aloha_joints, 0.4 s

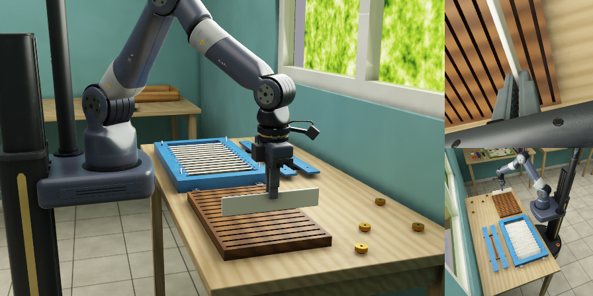R joints 51 47 76 2 59 -52, 383 -393 98, 1 3 -100, -1 -100 -3, 5. Torso joints 524. Base. Camera 4 -1312 448, 27 93 -24, 96 -28 0
[0.893, 0.813, 1.320, 0.028, 1.028, -0.903, 0.05, 0.524, 0.000, 0.000, 0.000]

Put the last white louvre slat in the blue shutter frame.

[0.822, 0.705, 1.479, 0.188, 1.120, -0.904, 0.00, 0.524, 0.000, 0.000, -0.001]
